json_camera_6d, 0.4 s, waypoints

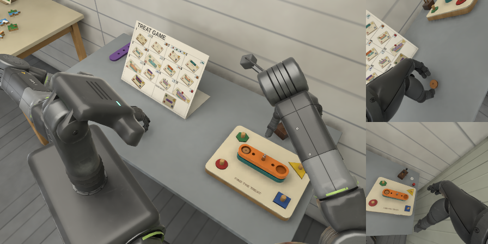R 252 0 728, -1 65 76, 81 -44 38, 96, tips 15 -12 123, 21 106 124, 4 106 125, -13 107 122, -28 104 102. L -189 35 1243, -1 65 76, -91 30 -27, 38, tips 15 -20 124, 24 -73 125, 6 -74 125, -10 -40 66, -21 -39 59. Base. Camera 1010, 1 -65 -76
{"right": {"position": [0.252, 0.000, 0.728], "rotation": [-0.584, -0.621, 0.523, 0.811, -0.440, 0.385], "gripper": 0.096, "thumb": [0.015, -0.012, 0.123], "index": [0.021, 0.106, 0.124], "middle": [0.004, 0.106, 0.125], "ring": [-0.013, 0.107, 0.122], "little": [-0.028, 0.104, 0.102]}, "left": {"position": [-0.189, 0.035, 1.243], "rotation": [0.405, 0.697, -0.592, -0.914, 0.302, -0.270], "gripper": 0.038, "thumb": [0.015, -0.020, 0.124], "index": [0.024, -0.073, 0.125], "middle": [0.006, -0.074, 0.125], "ring": [-0.010, -0.040, 0.066], "little": [-0.021, -0.039, 0.059]}, "base": [0.000, 0.000, 0.000]}

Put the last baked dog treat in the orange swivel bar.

{"right": {"position": [0.252, 0.000, 0.729], "rotation": [-0.584, -0.621, 0.522, 0.811, -0.440, 0.385], "gripper": 0.096, "thumb": [0.015, -0.012, 0.123], "index": [0.021, 0.106, 0.124], "middle": [0.004, 0.106, 0.125], "ring": [-0.013, 0.107, 0.122], "little": [-0.028, 0.104, 0.102]}, "left": {"position": [-0.189, 0.053, 1.264], "rotation": [0.405, 0.697, -0.592, -0.914, 0.303, -0.269], "gripper": 0.038, "thumb": [0.015, -0.021, 0.124], "index": [0.024, -0.073, 0.126], "middle": [0.006, -0.073, 0.125], "ring": [-0.010, -0.041, 0.066], "little": [-0.021, -0.039, 0.059]}, "base": [0.000, 0.000, 0.000]}
